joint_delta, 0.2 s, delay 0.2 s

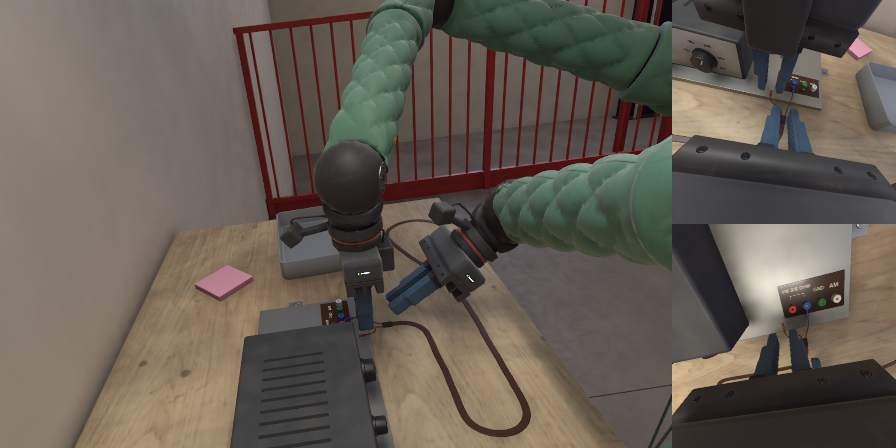R joints -62 146 55 105 -71 68 67, 765 -131 47, -1 0 -100, -12 -99 0, 16. L joints 108 12 -114 119 -140 79 114, 711 -149 46, 81 -10 -58, -12 -99 0, 12. Torso joints 538. Camera 874 383 456, -14 -88 -44, -97 21 -11

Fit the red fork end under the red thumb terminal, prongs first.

R486499498503481488509500
